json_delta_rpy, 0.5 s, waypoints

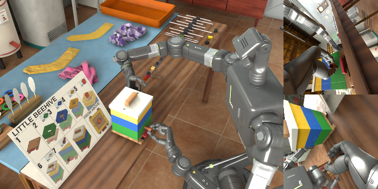R 489 -258 104, -77 64 0, 41 49 -77, 25, tips 15 27 124, 23 67 125, 6 67 125, -10 40 66, -21 40 59. L 468 -19 54, 83 -55 4, 54 80 -26, 12, tips 15 -32 124, 24 -58 125, 7 -59 125, -10 -43 56, -22 -42 51. Base. Camera 587 841 1050, -6 -74 -67, -100 8 0

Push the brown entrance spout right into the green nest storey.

{"right": {"position": {"x": -0.4, "y": 0.2, "z": 0.3}, "rotation": {"roll": 0.1, "pitch": 0.1, "yaw": 0.0}, "thumb": {"thumb_x": 0.1, "thumb_y": -0.1, "thumb_z": -0.2}, "index": {"index_x": 0.0, "index_y": 0.2, "index_z": 0.1}, "middle": {"middle_x": 0.0, "middle_y": -0.2, "middle_z": -0.1}, "ring": {"ring_x": 0.0, "ring_y": 0.0, "ring_z": 0.1}, "little": {"little_x": -0.3, "little_y": 0.2, "little_z": -0.1}}, "left": {"position": {"x": 19.9, "y": -11.9, "z": 0.8}, "rotation": {"roll": 0.0, "pitch": 0.0, "yaw": 0.2}, "grip": 0.00, "thumb": {"thumb_x": 3.6, "thumb_y": -28.1, "thumb_z": -11.1}, "index": {"index_x": -2.5, "index_y": 13.5, "index_z": -5.0}, "middle": {"middle_x": -1.4, "middle_y": 13.5, "middle_z": -6.0}, "ring": {"ring_x": -0.1, "ring_y": 0.3, "ring_z": 0.0}, "little": {"little_x": 0.6, "little_y": 0.4, "little_z": 0.3}}, "base": {"forward": 0.0, "left": -0.1, "turn_left": 0.0}}
